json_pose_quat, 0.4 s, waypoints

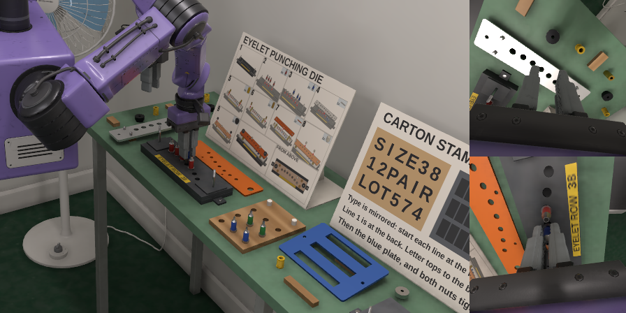R 444 35 58, 0 0 -100, -98 -17 0, 11. L 442 306 122, 0 0 -100, 81 59 0, 26. Base. Camera -154 -1363 902, 40 77 -49, 90 -42 8
{"right": {"position": [0.444, 0.035, 0.058], "rotation": [0.001, -0.766, 0.642, -0.001], "gripper": 0.011}, "left": {"position": [0.442, 0.306, 0.122], "rotation": [0.002, -0.452, -0.892, 0.000], "gripper": 0.026}, "base": [0.000, 0.000, 0.000]}

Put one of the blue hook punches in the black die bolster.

{"right": {"position": [0.444, 0.035, 0.043], "rotation": [-0.001, -0.767, 0.642, 0.002], "gripper": 0.007}, "base": [0.000, 0.000, -0.001]}
